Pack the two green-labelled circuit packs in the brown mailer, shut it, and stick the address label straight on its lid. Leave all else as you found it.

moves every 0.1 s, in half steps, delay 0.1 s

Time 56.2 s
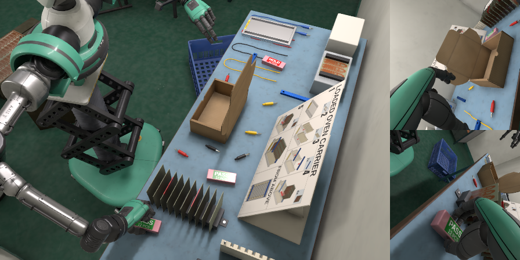C556 R464738326537593494520498598033t515523624i523572625m506569625r490540565l479539558e380659342 L513698490550584479470539587096t515512623i523394624m506394625r490460566l479461560e436690586

Rt500512497i500494499m500491497r500500497
R498504498r500500497l501501498
R498486498r500500497l500500498
R500462498r500500497l500500498
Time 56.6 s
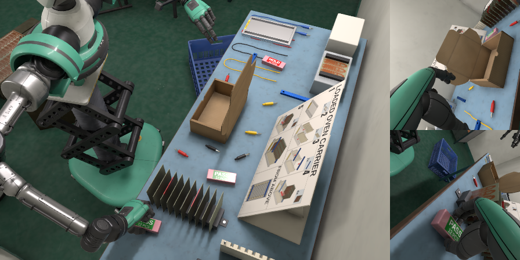C556 R464738326537593493520499598032t516524624i523571625m506569625r490540561l479540555e380659342 L513698489550584479470539587096t515512623i523394624m506394625r490460566l479461560e436690586

R502428498t500510498i500497500m500492498r500500497l500500498 L500498500
R500404500t499508499i500498500m500493498r500501497l500501498
R500394502t500510499l500501498
R500394502t500512497i500497499m499492497
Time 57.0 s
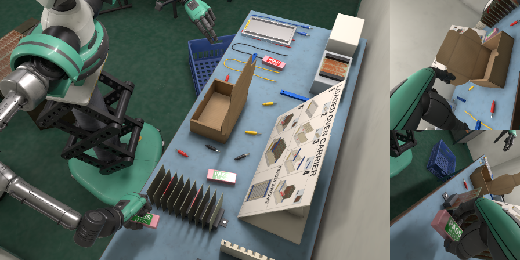C556 R464722326537593493520500598032t515523624i523571625m507569625r491540558l479540553e376656343 L513698489550584479470539587096t515512623i523394624m506394625r490460566l479461560e436690586

R500394508502502500500t500513497i500496499m499491497r499501499l500501499e484478509
R502398521e484474511
R504404540504504499500r499501499
R507412556505504497500r500502499
